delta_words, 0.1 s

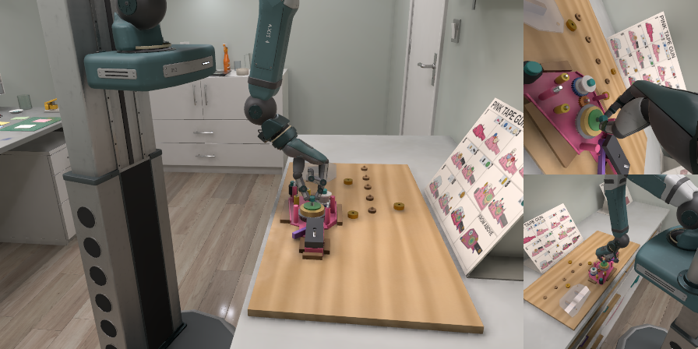R 106 412 934, 2 95 -31, 100 0 7, 3, tips 15 33 124, 16 59 126, 7 45 63. Base. Camera 493, -1 36 93, 100 3 0

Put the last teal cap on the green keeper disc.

R up 1 away 1 tipaway 0 close 3t501509498i501491497m500500500 B500500500
